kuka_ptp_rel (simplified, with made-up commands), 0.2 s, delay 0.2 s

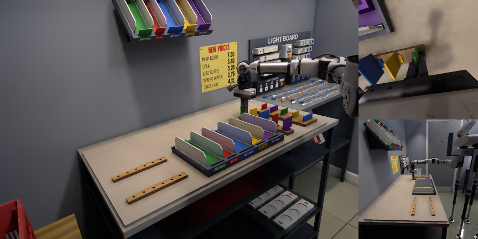R joints 54 93 -91 80 -87 90 -65, 817 -142 58, -1 1 -100, 100 1 -1, 4. Torso joints 638. Base. Camera -8 740 484, 81 -47 -36, -53 -84 -9

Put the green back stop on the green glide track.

PTP_REL {A1 -1.11, A2 1.39, A3 1.13, A4 2.72, A5 1.30, A6 1.00, A7 3.97}
GRIP(0.0)
